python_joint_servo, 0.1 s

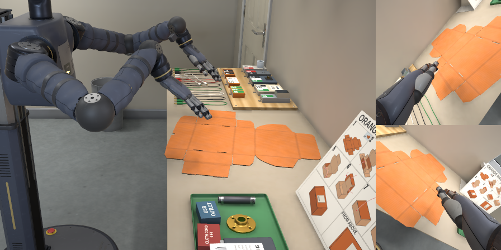R joints 74 45 -66 120 58 -95 67, 499 -156 1004, -13 0 -99, 99 -1 -13, 32, tips 60 101 76, 27 143 98, 5 153 102, -17 145 98, -39 121 87. L joints 61 50 -46 105 63 -88 25, 559 248 1005, -13 3 -99, -95 28 13, 30, tips 56 -104 74, 27 -144 97, 4 -154 102, -18 -145 97, -40 -121 87. Torso joints 684. Base. Camera 524 -1392 1505, 1 92 -40, 100 0 3
right.servo_j([1.297, 0.794, -1.153, 2.094, 1.018, -1.666, 1.164])
right.gripper.move(0.032)
right.move_thumb(0.060, 0.101, 0.076)
right.move_index(0.027, 0.143, 0.098)
right.move_middle(0.005, 0.153, 0.102)
right.move_ring(-0.017, 0.145, 0.098)
right.move_little(-0.039, 0.121, 0.087)
left.servo_j([1.065, 0.877, -0.797, 1.825, 1.104, -1.532, 0.443])
left.gripper.move(0.030)
left.move_thumb(0.056, -0.104, 0.074)
left.move_index(0.027, -0.144, 0.097)
left.move_middle(0.004, -0.154, 0.102)
left.move_ring(-0.018, -0.145, 0.097)
left.move_little(-0.040, -0.121, 0.087)
torso.move(0.684)
base.move(0.000, 0.000, 0.000)

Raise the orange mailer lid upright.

right.servo_j([1.285, 0.785, -1.159, 2.019, 1.037, -1.643, 1.111])
right.gripper.move(0.029)
right.move_thumb(0.055, 0.104, 0.076)
right.move_index(0.027, 0.144, 0.097)
right.move_ring(-0.018, 0.145, 0.097)
right.move_little(-0.040, 0.123, 0.084)
left.servo_j([1.082, 0.834, -0.823, 1.740, 1.096, -1.543, 0.403])
left.move_index(0.027, -0.144, 0.096)
left.move_ring(-0.017, -0.144, 0.098)
left.move_little(-0.040, -0.123, 0.084)
